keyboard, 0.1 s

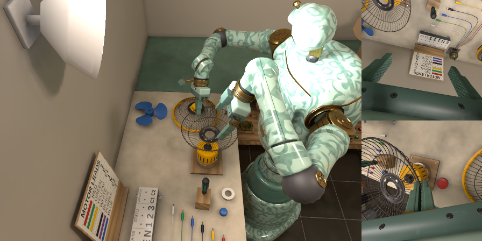R 60 924 869, -8 89 -45, -32 40 86, 2. L 111 658 578, -42 91 1, -4 -1 -100, 110. Base. Camera 1964, -1 75 66, 100 2 0

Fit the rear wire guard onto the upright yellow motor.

R> a1 f3 s1 j1 x2
